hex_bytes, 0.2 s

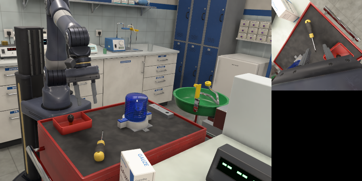R -151 317 771, 19 96 -22, -98 17 -13, 44. Camera 1358, 2 33 95, 100 -7 0

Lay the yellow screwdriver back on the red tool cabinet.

74784B6F57EE93F7D899D
